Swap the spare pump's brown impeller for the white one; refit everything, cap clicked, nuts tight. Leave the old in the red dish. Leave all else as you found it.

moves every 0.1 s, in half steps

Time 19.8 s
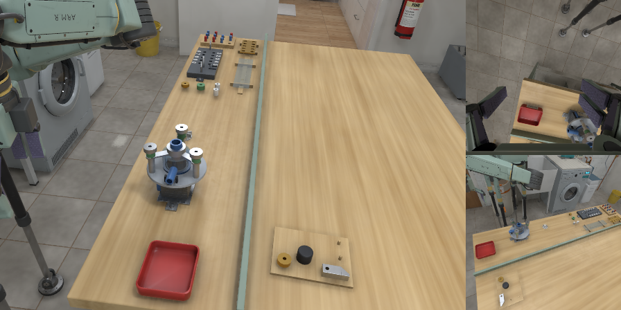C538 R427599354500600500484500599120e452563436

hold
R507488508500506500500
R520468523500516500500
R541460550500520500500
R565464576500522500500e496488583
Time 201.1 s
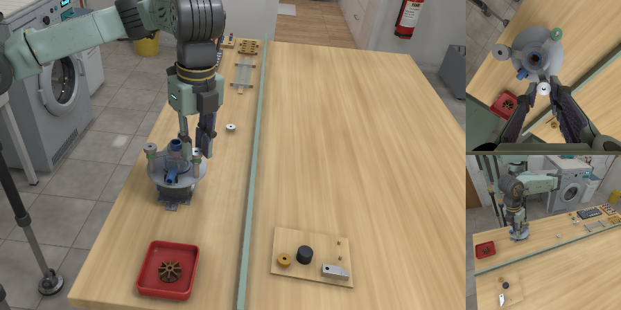C538 R488608394500600500581500559023e451572472

R500500500500500500509
hold
hold
R500500500500492500500
R500500500500454500500
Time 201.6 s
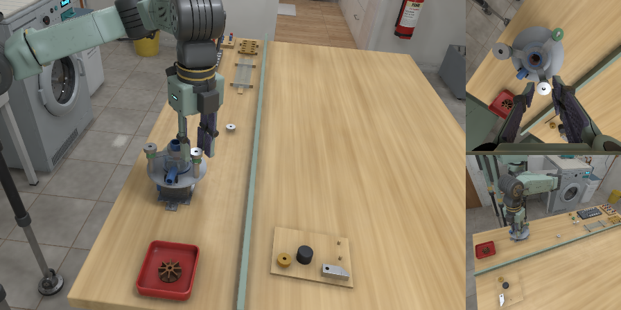C538 R489608394500600500577500564032e451571472

R500500500500414500500
R500500500500396500500
R501500502500394500500
R501500502500392500500e488468502
R500500500500392500500
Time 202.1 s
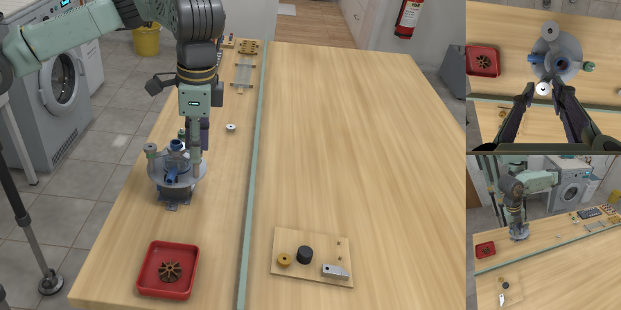C538 R489608394500600500490500599032e448565473

R500498500500390500500
R500500500500392500500
R500500500500390500500
R498500501500392500500e498496501
R500500500500392500500
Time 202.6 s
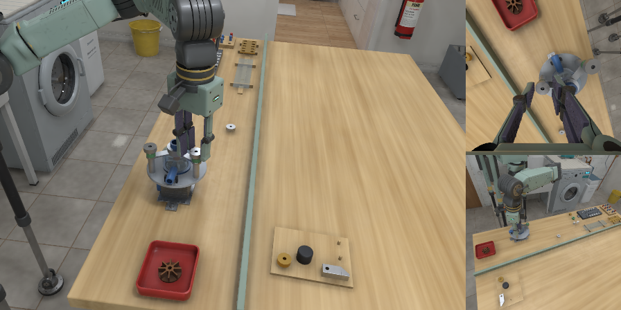C538 R488608394500600500410500543032e446559473

R502500499498390501500e504508501
R500498500500394500500e503506501
R500500500500394500500e503506501
R500500500500392500500e500502500
R500500500500392500500
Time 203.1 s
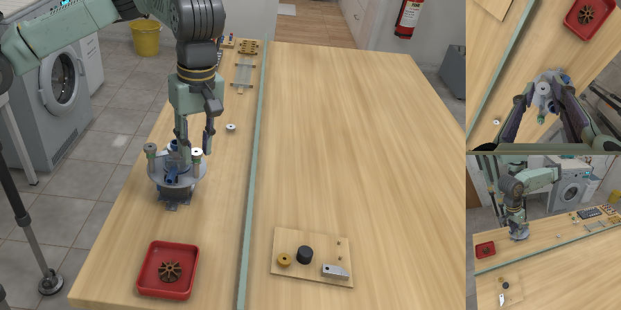C538 R488608394500600500416500446032e446560473

R500500500500392500500e500500500
R500500500500398500468e503506501
R500502500500436500500
R500500500500476500500
R500500500500496500500
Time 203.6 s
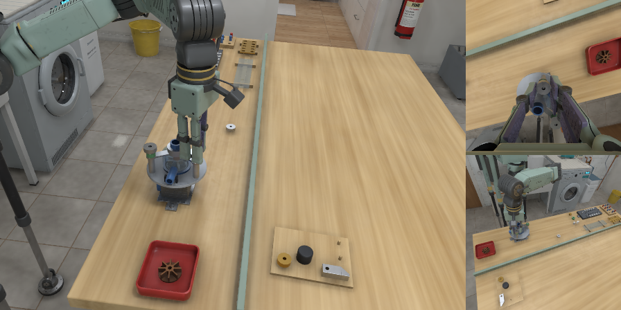C538 R489608394500600500460500408024e446560473

R500500500500508500500
R500500500500546500500
R499500498500588500500
R499500498500606500500
R497500499500612500500
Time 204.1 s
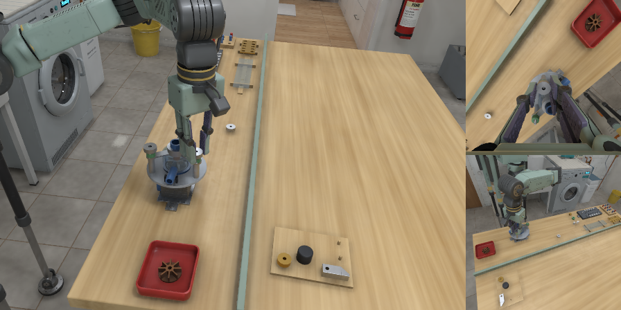C538 R489608394500600500413500450023e448564473

R497500499500610500500
R497500499500610500500
R497500499500608500500
R497500499500610500500
R497500499501608502500e500498500
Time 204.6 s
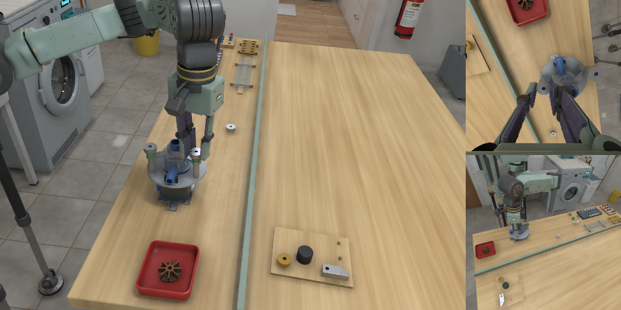C538 R489608394500600500413500549023e450570472

R497500499501608502500
R498500501500608500500e502504499
R498500501500610500500e496492501
R498500501500610500500
R501500502500606500500
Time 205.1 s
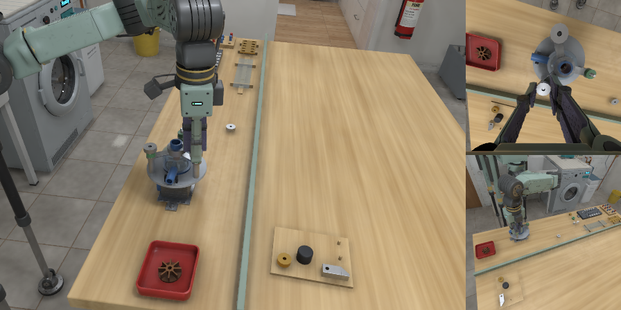C538 R488608394500600500494500600023e450569473

R500500500500566500500
R500500500500528500500
R500500500
hold
R500500500500504500511
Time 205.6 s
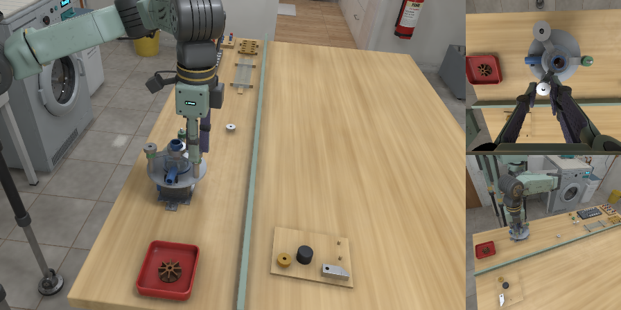C538 R488608394500600500514500599024e450571472

hold
hold
hold
hold
hold
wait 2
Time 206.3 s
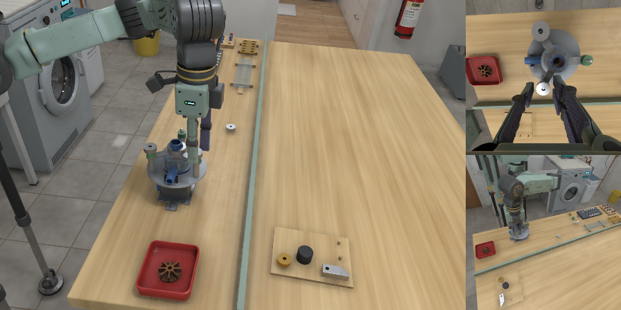C538 R488608394500600500515500599035e450571472

R500478500
R502460506500494500503
R506460525500476500500
R514472550500452500500
R522486579500430500500
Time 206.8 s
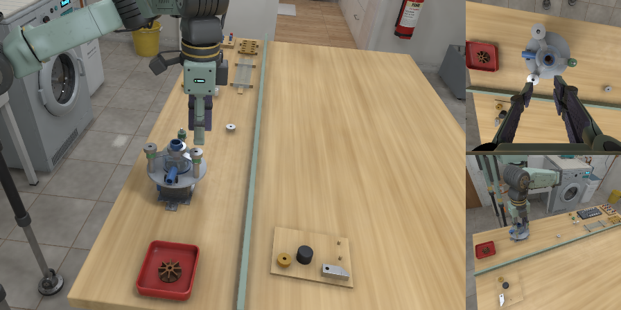C538 R491600402500600500490500599038e448567475

R527496603500414500500
R530506612500406500500
R531510614500404500500
R530516612500404500500
R530520612501404502500
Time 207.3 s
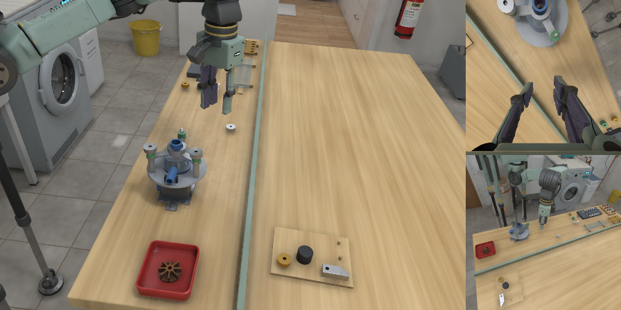C538 R499603432500600499416500554038e438565493

R530530612501404502500
R528538605502406499500
R526556599502402499500
R524570587502404499500
R519578563502414499500
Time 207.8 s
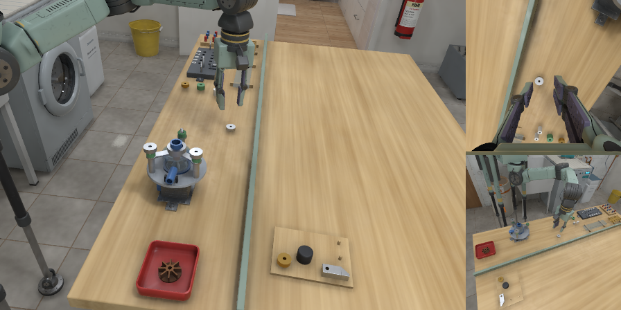C538 R506617459500600500405500468038e430568504

R511580541500424500500
R504562520500444500500
R502542508502464499500
R501522502501482497500
hold
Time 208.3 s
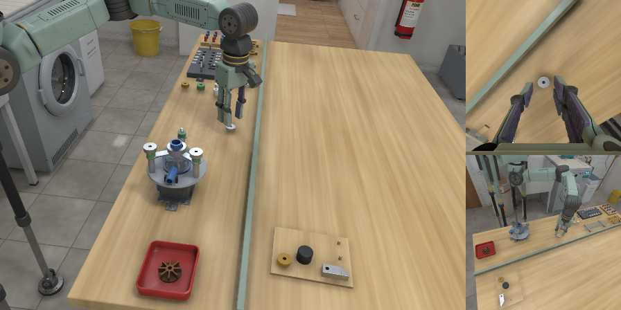C538 R507630463500600500424500434038e428573507

hold
hold
hold
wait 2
R500518500
R500534500
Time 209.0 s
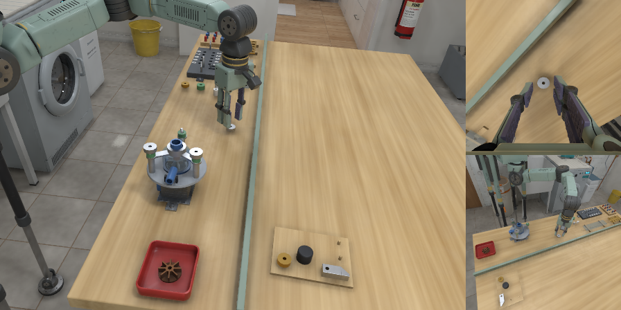C538 R507632462500600500424500435038e428573508

R500538500
R500528500500500500462
R499514498
R500504500
hold
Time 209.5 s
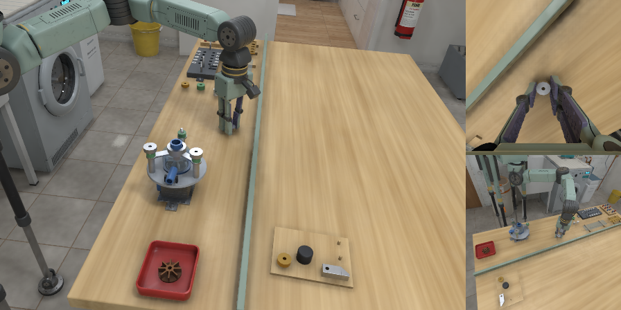C538 R507637462500600500424500435024e429576508

R500500500
hold
hold
R499472498500480500500
R499440496500454500500
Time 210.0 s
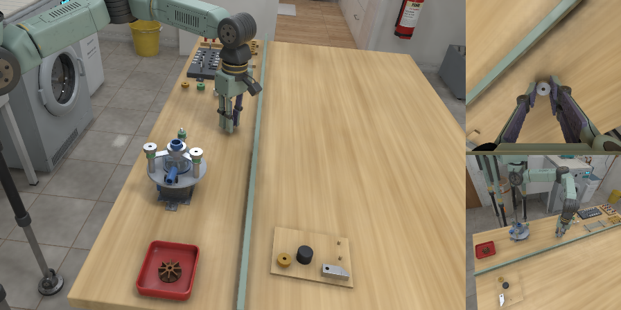C538 R507633462501600500432500427023e428575508

R491408486500422500500e492436482
R483394474499400503500e489422474
R474392454498388501500
R465404438500386500500
R461432433501400502500e501468479
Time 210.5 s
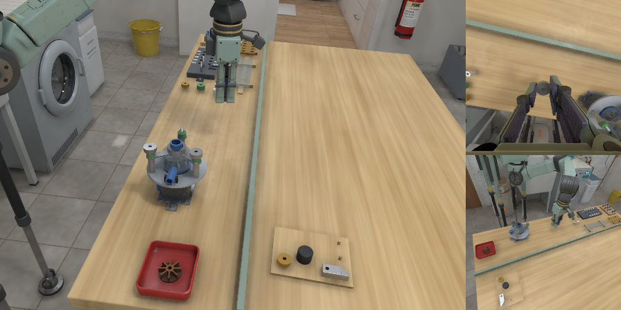C538 R500607451501600500519500402023e425555501

R464454434499416503500e519518494
R468474441499426503500e520524496
R466480442501430502500e517512488
R461484431500424500500e513496483
R455488420500414500500e506472473
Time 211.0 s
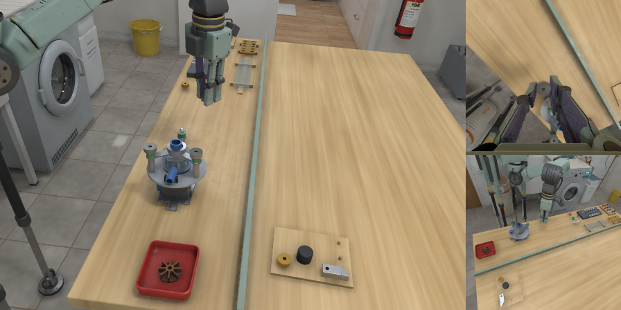C538 R490600433501600500579500439023e429557498

R450492411500404500500e499454465
R450502411498402501500e510472465
R459514427498414501500e520502477
R475526456498438501500e524524490
R489524478498462501500e516520497
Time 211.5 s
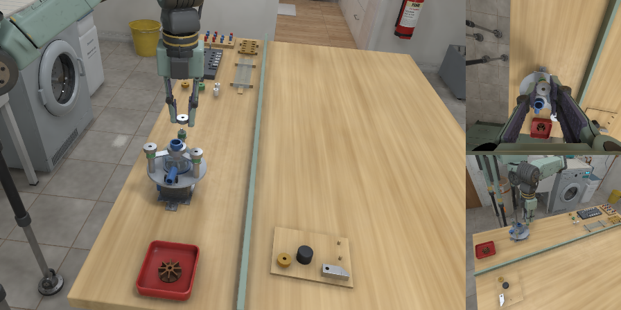C538 R480603415500600500600500508023e432553491

R496510493
R499502498500496500500
R500500500
hold
hold
R501502502
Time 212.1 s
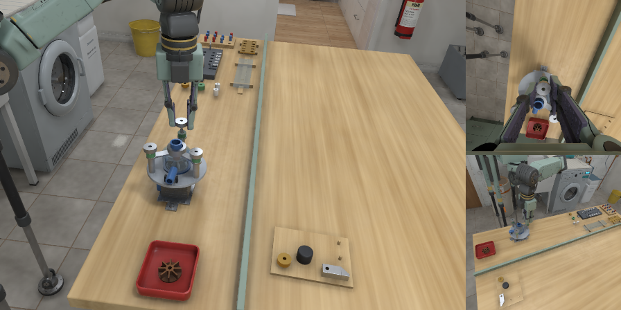C538 R479604414500600500599500512023e433554491

R501506502
R501510502
R498512501
R498514501
R500514500
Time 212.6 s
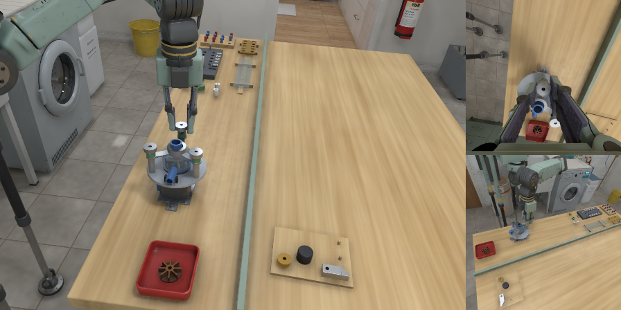C538 R479607415500600500599500512023e433554492

hold
hold
R500502500500548500500
R500502500500598500500
R500502500500614500500e521546506
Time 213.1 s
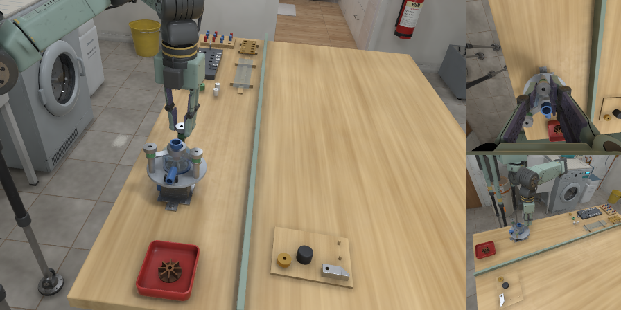C538 R480608415500600500594500467023e435558492

R500502500500616500500
R500502500500618500500
R498502501500618500500
R498502501500618500500e513530500
R498502501500616500500e504512501
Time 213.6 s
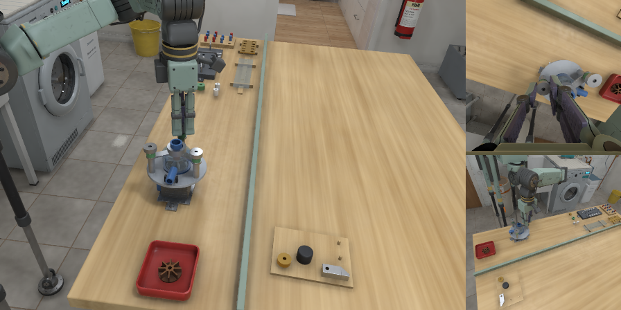C538 R480608415500600500514500401023e439568493

R498502501500618500500
R499502503500616500500e498498501
R499502503500618500500e498496501
R499502503500618500500e496492501
R499502503500618500500
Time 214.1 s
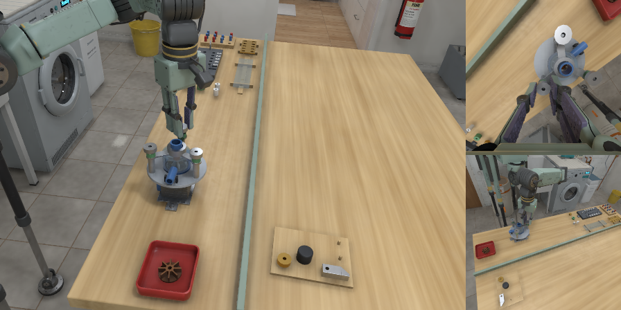C538 R480608414500600500419500441023e439568493

R499502503500618500500e498498501
R499502503500618500500e500500500
R499502503500616500500e498496501
R499502503500616500500e500500500
R499502503500616500500e502504499
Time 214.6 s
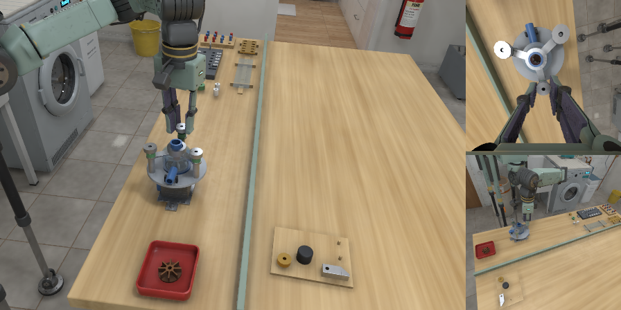C538 R479608414500600499411500545023e439568493

R499502503500618500500e500500500
R501502502500614500500
R501502502500618500500e498498501
R501502502500618500500e498496501
R501502502499616498500e495492504
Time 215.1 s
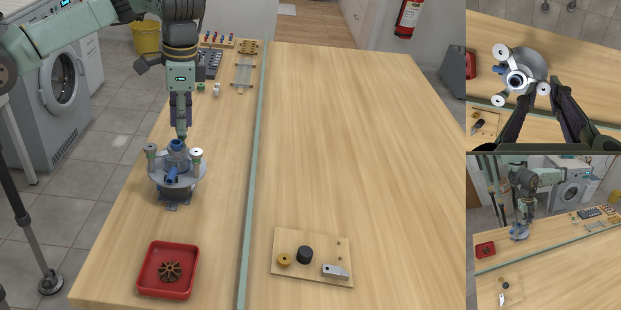C538 R479608414500600500500500600023e440569492

R501502502499616498500
R501502502500614500500e508522499
R501502502500610500500
R501502502500570500500
R501502502500524500500
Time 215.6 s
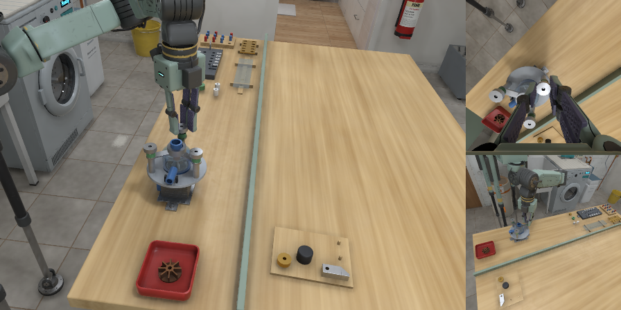C538 R479608415500600500574500567023e441573492

hold
hold
R500500500500498500510
R500500500500490500509
R501500502500450500500
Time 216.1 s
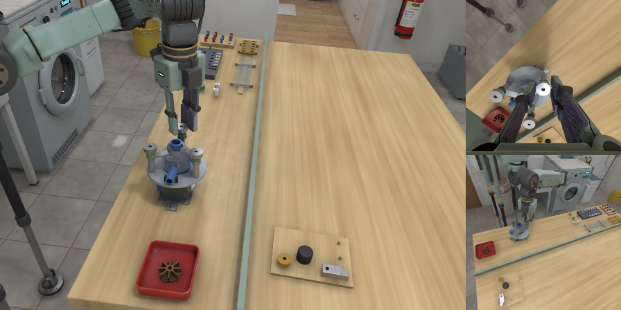C538 R479608415500600500570500572030e441573492

R500498500500408500500
R500498500500388500500
R500500500500386500500
R500500500500386500500
R500498500500386500500e480456498
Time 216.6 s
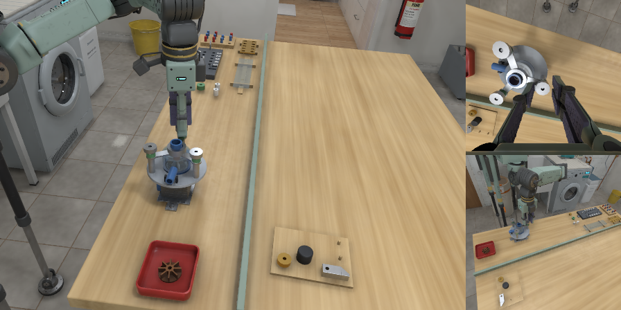C538 R479608415500600500473500596032e437564493

R500500500500382500500e485468499
R500500500500382500500e494488500
R500500500500384500500e498498501
R502500499500384500500e498496501
R500500500500386500500e503508503
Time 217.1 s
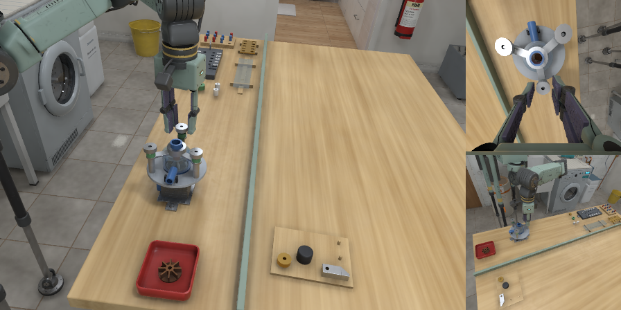C538 R480608415500600500402500520032e435560492

R500500500500386500500e501502502
R500500500500386500500e501504502
R500498500500382500500e498496501
R500500500500384500500e500500500
R500500500500382500500e497494499
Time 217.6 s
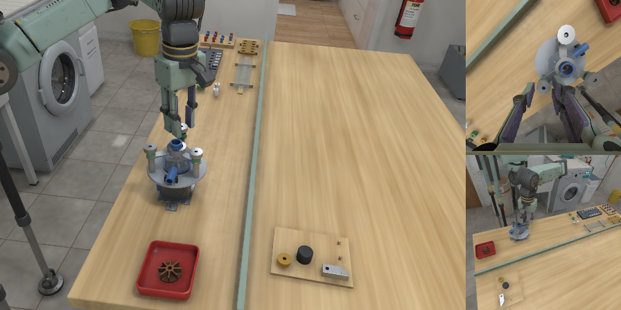C538 R479608415500600500437500423032e436560493

R500500500500384500500e500500500
R500500500500384500500e498498501
R500500500500384500500e502504499
R500500500500384500500e499498498
R500500500500382500500e502504499
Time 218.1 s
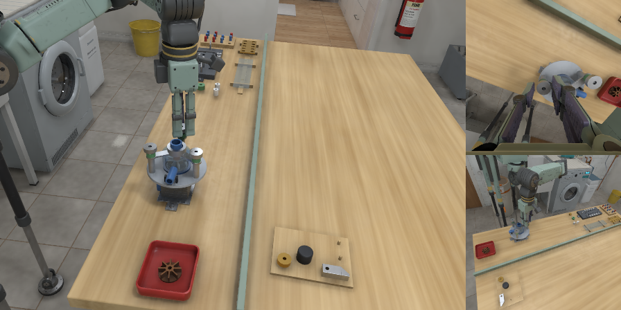C538 R479608415500600500540500408032e435560493

R500500500500384500500e497494499
R500500500500386500500e502500499
R500500500501394502468
R500502500501432502500e497494499
R500500500500476500500
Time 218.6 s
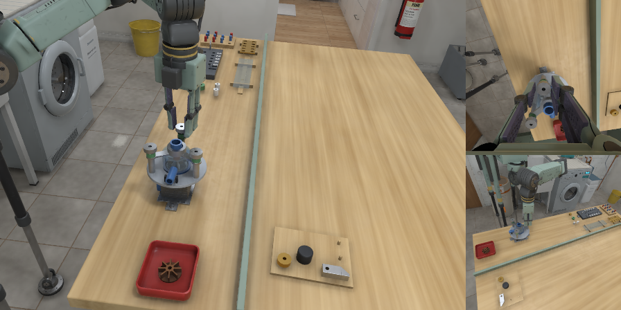C538 R479608415500600500595500469026e435558492

R500500500
R500500500500508500500
R500500500500550500500
R500500500500594500500
R500500500500614500500
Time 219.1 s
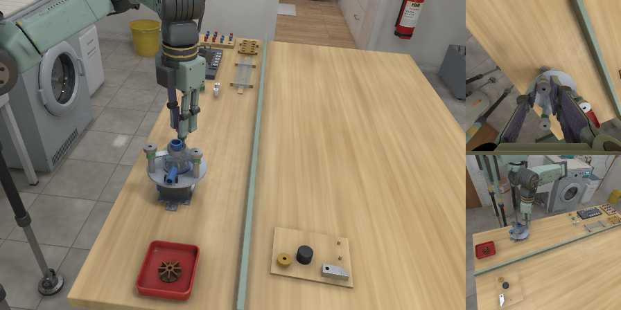C538 R479608415500600500571500430023e436562493

R500500500500620500500
R500500500500620500500
R500500500500618500500e504512501
R500500500498618501500
R498500501498616501500e499500503
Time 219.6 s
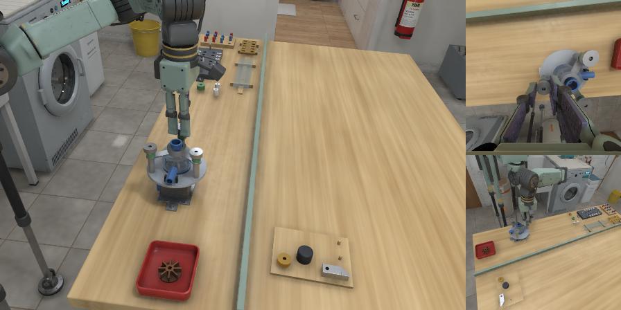C538 R480608415500600500469500405023e440569492

R498500501500620500500
R498500501500620500500e500500500
R498500501500620500500e498498501
R498500501500618500500e496494501
R498500501500618500500e498498501
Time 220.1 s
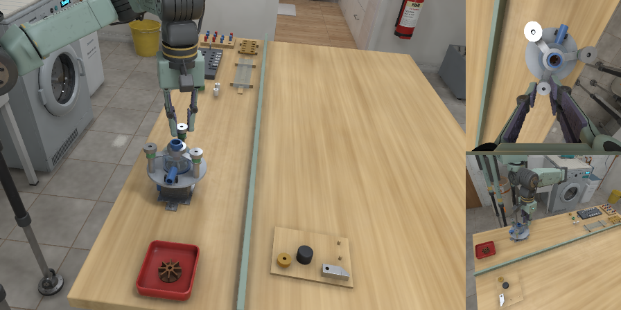C538 R480608414500600500401500485023e439568493

R499500503500616500500e502504499
R499500503500620500500e500500500
R499500503500620500500
R499500503500618500500e498496501
R499500503500618500500
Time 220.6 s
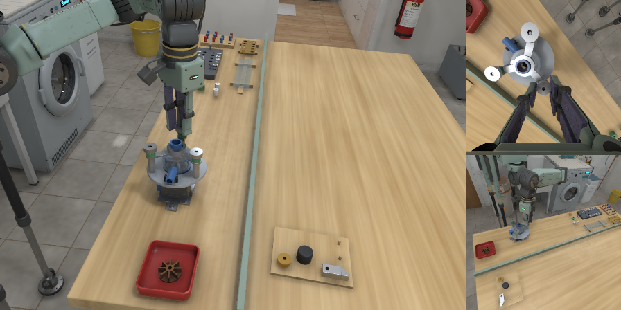C538 R480608414500600500443500582023e439569493

R499500503500618500500e496492501
R499500503500618500500
R499500503500616500500e498496501
R499500503500618500500e498496501
R499500503500620500500
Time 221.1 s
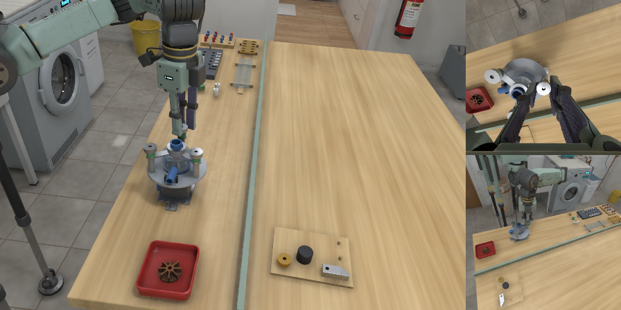C538 R479608414500600500548500588023e439568493

R501500502500610500500
R501500502500570500500
hold
R501500502500504500500
hold
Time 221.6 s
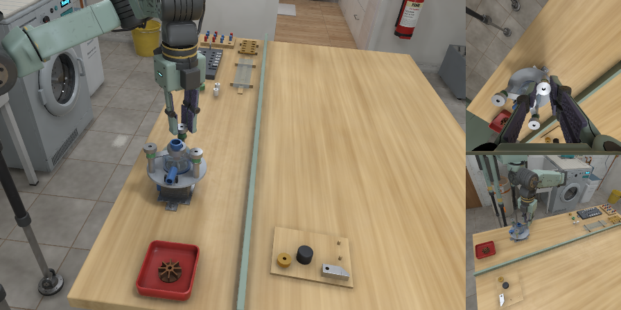C538 R479608414500600500580500560023e441573492

hold
R501500502500498500510
R501500502500498500509
hold
hold
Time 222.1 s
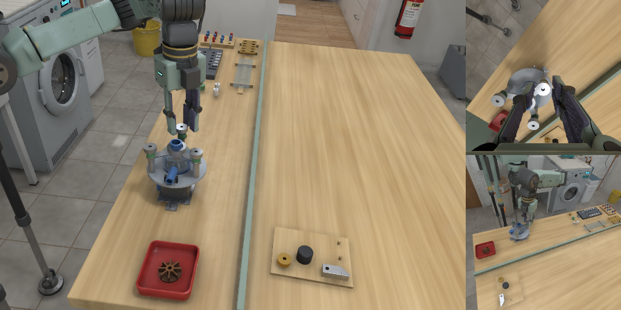C538 R479608415500600500580500560032e441573492

R500500500500492500500
R500500500500450500500
R500500500500406500500
R500500500500388500500
R500498500500384500500
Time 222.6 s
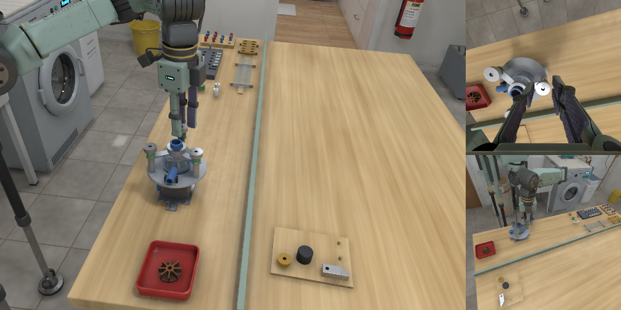C538 R479608415500600500524500597032e439568493

R500500500500382500500e479454500
R500500500500380500500
R500498500500384500500e492484501
R500498500500384500500
R500500500500382500500e500500500
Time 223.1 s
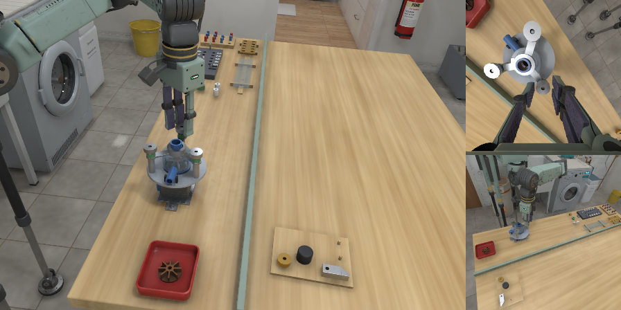C538 R480608415500600500423500564032e435560492

R500500500500382500500e499500503
R500502500500382500500e501504502
R501500502500384500500e498498501
R500500500500382500500e503506501
R500498500500384500500e498496501
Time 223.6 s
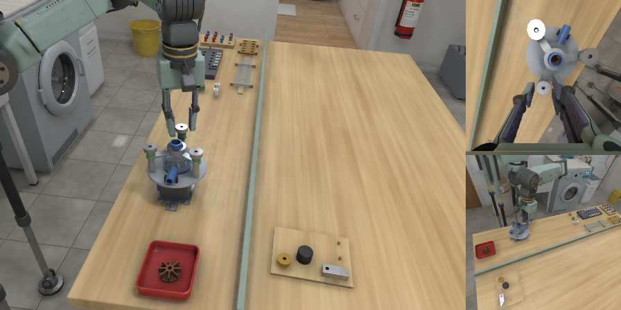C538 R479608415500600500409500460032e436560493

R500500500500382500500e500502500
R500500500500382500500e497496499
R500500500500382500500e502502499
R500500500500384500500e502500499
R500502500500382500500e502504499
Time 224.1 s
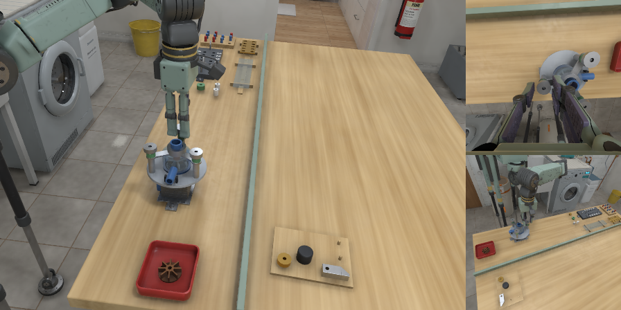C538 R479608415500600500494500400032e435560493

R500500500500382500500e499498498
R500498500500380500500e500500500
R500498500500380500500e504504499
R500500500500384500500e500500500
R500502500501384502500e500500500
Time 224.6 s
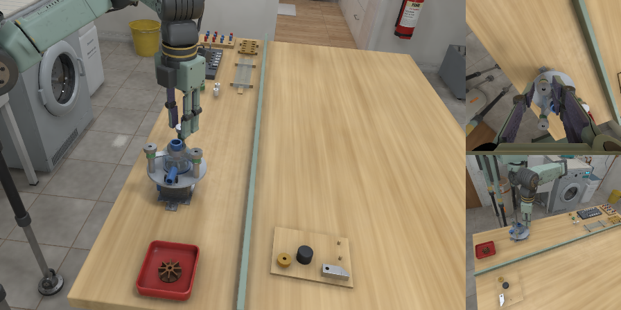C538 R479608415500600500587500450032e435560493

R500500500501382502500e499496498
R500500500500390500468
R500500500500430500500
R500500500500474500500
hold
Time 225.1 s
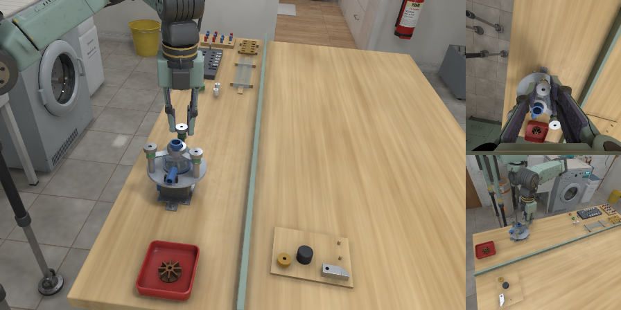C538 R479608415500600500599500513024e434557492

R500500500500510500500
R500500500500550500500e511524503
R500500500500594500500
R500500500500616500500
R499500498500618500500
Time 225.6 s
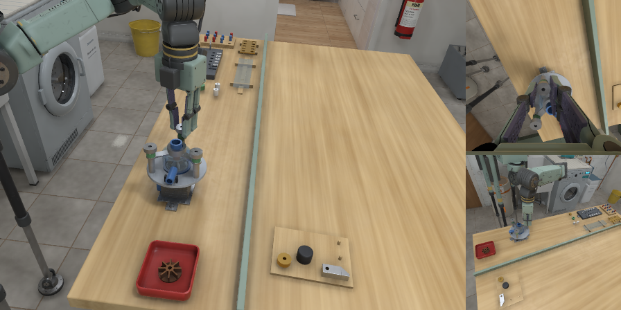C538 R480608415500600500584500446023e437563493

R497500499500618500500e519542500
R498500501498616501500e509524501
R498500501498618501500e503508501
R498500501500618500500e503508501
R496500501500618500500e499500503
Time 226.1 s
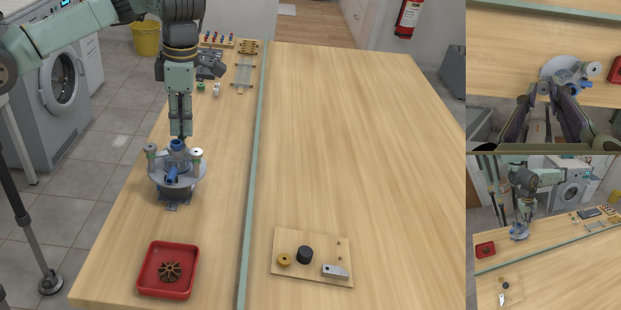C538 R480608414500600500490500400023e440569492

R496500501500616500500
R497500503500620500500e497498503
R497500503501618502500e498498501
R497500503501618502500e494490502
R497500503501618502500
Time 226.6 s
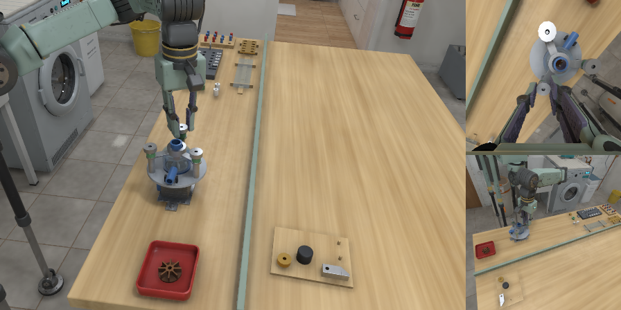C538 R480608414500600500407500464023e439569493

R499500504500618500500e498496501
R499500504500620500500e498496501
R499500504502618499500e500500500
R499500504502616499500e500498500
R499500504502618499500e498494501
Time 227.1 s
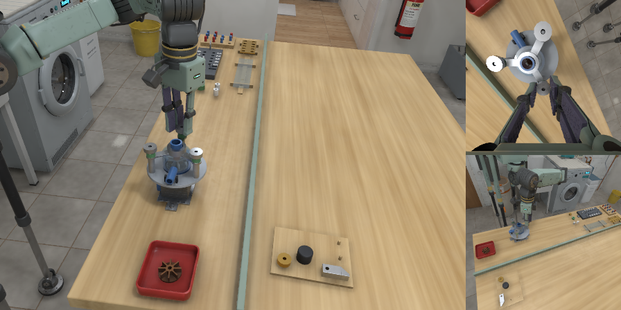C538 R479608414500600500426500568023e440569493

R501500504500616500500e496494501
R501500504500618500500e500502500
R501500504500618500500e498496501
R501500504499618498500
R503500501499616498500e498498501
